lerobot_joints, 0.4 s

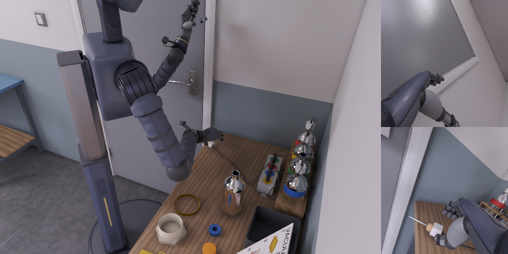R joints 15 25 -64 95 -34 -41 88, 477 -6 59, 35 30 -89, 91 11 39, 51, tips 15 14 124, 21 80 125, 4 80 125, -12 81 122, -28 83 109. L joints 30 12 -40 133 -86 -56 141, 451 108 694, 69 -35 64, -2 -88 -47, 96, tips 15 12 123, 21 -106 124, 4 -106 125, -13 -107 122, -28 -104 102. Torso joints 795. Base. Camera -112 -1081 987, 33 75 -57, 92 -40 0
{"right_j1.pos": 15.0, "right_j2.pos": 24.7, "right_j3.pos": -64.3, "right_j4.pos": 94.8, "right_j5.pos": -33.9, "right_j6.pos": -41.2, "right_j7.pos": 87.5, "right_grip.pos": 53, "right_thumb_x.pos": 15.4, "right_thumb_y.pos": 14.0, "right_thumb_z.pos": 124.2, "right_index_x.pos": 21.0, "right_index_y.pos": 80.1, "right_index_z.pos": 125.0, "right_middle_x.pos": 4.1, "right_middle_y.pos": 80.0, "right_middle_z.pos": 125.3, "right_ring_x.pos": -12.3, "right_ring_y.pos": 80.8, "right_ring_z.pos": 121.6, "right_little_x.pos": -28.0, "right_little_y.pos": 83.1, "right_little_z.pos": 108.8, "left_j1.pos": 30.3, "left_j2.pos": 12.2, "left_j3.pos": -40.3, "left_j4.pos": 132.9, "left_j5.pos": -85.7, "left_j6.pos": -55.7, "left_j7.pos": 141.4, "left_grip.pos": 100, "left_thumb_x.pos": 15.0, "left_thumb_y.pos": 12.0, "left_thumb_z.pos": 123.1, "left_index_x.pos": 21.1, "left_index_y.pos": -105.6, "left_index_z.pos": 124.2, "left_middle_x.pos": 4.0, "left_middle_y.pos": -106.2, "left_middle_z.pos": 125.3, "left_ring_x.pos": -12.6, "left_ring_y.pos": -106.9, "left_ring_z.pos": 121.5, "left_little_x.pos": -28.2, "left_little_y.pos": -104.4, "left_little_z.pos": 102.2, "t1.pos": 795.2, "forward.pos": 0.0, "left.pos": 0.0, "turn_left.pos": 0.0}

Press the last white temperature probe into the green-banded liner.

{"right_j1.pos": 15.3, "right_j2.pos": 22.2, "right_j3.pos": -64.4, "right_j4.pos": 87.2, "right_j5.pos": -37.8, "right_j6.pos": -36.3, "right_j7.pos": 91.9, "right_grip.pos": 53, "right_thumb_x.pos": 15.5, "right_thumb_y.pos": 13.7, "right_thumb_z.pos": 124.2, "right_index_x.pos": 21.0, "right_index_y.pos": 80.3, "right_index_z.pos": 125.0, "right_middle_x.pos": 4.1, "right_middle_y.pos": 80.0, "right_middle_z.pos": 125.3, "right_ring_x.pos": -12.3, "right_ring_y.pos": 80.6, "right_ring_z.pos": 121.6, "right_little_x.pos": -27.9, "right_little_y.pos": 83.0, "right_little_z.pos": 108.8, "left_j1.pos": 30.2, "left_j2.pos": 12.3, "left_j3.pos": -40.3, "left_j4.pos": 132.9, "left_j5.pos": -85.9, "left_j6.pos": -55.7, "left_j7.pos": 141.6, "left_grip.pos": 100, "left_thumb_x.pos": 15.0, "left_thumb_y.pos": 11.9, "left_thumb_z.pos": 123.1, "left_index_x.pos": 21.1, "left_index_y.pos": -105.6, "left_index_z.pos": 124.2, "left_middle_x.pos": 4.0, "left_middle_y.pos": -106.2, "left_middle_z.pos": 125.3, "left_ring_x.pos": -12.6, "left_ring_y.pos": -106.9, "left_ring_z.pos": 121.5, "left_little_x.pos": -28.2, "left_little_y.pos": -104.4, "left_little_z.pos": 102.2, "t1.pos": 796.0, "forward.pos": 0.0, "left.pos": 0.0, "turn_left.pos": 0.0}
